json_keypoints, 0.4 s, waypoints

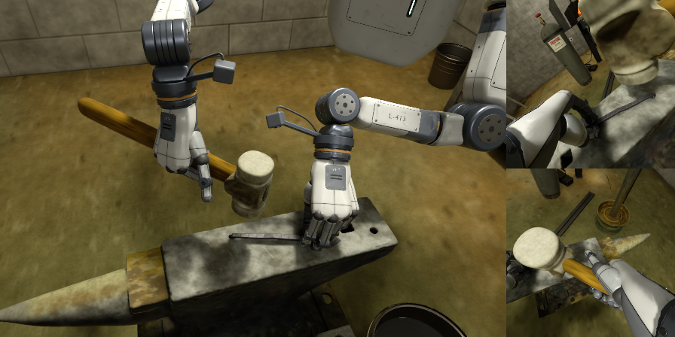R 490 -144 88, -42 32 -85, 90 0 -44, 0, tips 64 97 78, 21 33 77, 5 30 63, -12 29 57, -27 33 62. L 472 38 15, 19 -5 -98, -84 -53 -13, 8, tips 16 -36 124, 24 -59 125, 6 -60 125, -10 -42 59, -21 -40 53. Camera 850 93 539, -64 -29 -71, -47 88 6
{"right": {"points": [539.8, -182.3, 189.8, 480.6, -143.7, 92.3, 498.5, -143.7, 83.5], "thumb": [64.3, 96.5, 78.2], "index": [21.3, 32.9, 76.8], "middle": [5.1, 30.0, 63.4], "ring": [-11.6, 29.3, 56.7], "little": [-27.0, 32.7, 61.6]}, "left": {"points": [449.2, 43.6, 132.8, 459.7, 30.2, 13.2, 483.5, 45.1, 16.9], "thumb": [15.7, -35.8, 123.5], "index": [23.6, -58.7, 125.0], "middle": [6.3, -59.7, 125.3], "ring": [-10.0, -42.1, 59.0], "little": [-21.3, -40.4, 53.4]}}

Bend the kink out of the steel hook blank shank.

{"right": {"points": [539.2, -185.2, 194.4, 481.4, -143.5, 97.3, 499.5, -143.2, 88.7], "thumb": [64.5, 95.9, 79.3], "index": [21.6, 30.7, 66.2], "middle": [5.6, 33.5, 57.2], "ring": [-11.6, 32.4, 51.5], "little": [-27.1, 33.7, 58.7]}, "left": {"points": [442.7, 54.5, 132.0, 455.0, 34.7, 13.2, 481.7, 51.4, 17.4], "thumb": [14.6, -31.8, 124.7], "index": [23.6, -58.4, 124.9], "middle": [6.3, -59.6, 125.2], "ring": [-10.0, -42.2, 59.0], "little": [-21.0, -40.4, 53.5]}}
